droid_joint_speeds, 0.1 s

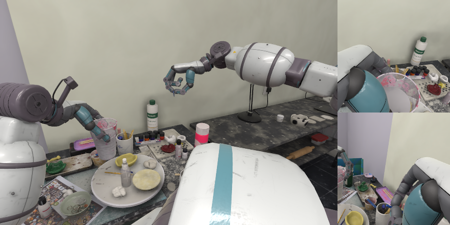R joints 136 -5 -87 59 -36 58 151, 676 421 324, -41 28 -87, 5 96 29, 0, tips 24 46 133, 28 65 136, 9 55 81. L joints 15 44 76 133 79 -97 53, 416 581 253, 43 -48 -77, -75 -67 0, 72, tips 21 -8 153, 30 -101 155, 6 -100 155. Torso joints 290. Camera -33 212 551, 88 28 -39, 31 -95 2

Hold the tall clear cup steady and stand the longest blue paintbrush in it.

[0.10, -0.06, 0.03, 0.12, 0.44, -0.04, 0.29, 1.00, 0.000, 0.000, 0.000, 0.000, 0.000, 0.000, 0.000, 0.000, 0.000, 0.00, 0.00, 0.01, 0.00, 0.01, -0.01, -0.01, 0.52, 0.000, 0.000, 0.000, 0.000, 0.000, 0.000, 0.000, 0.000, 0.000, -0.001]
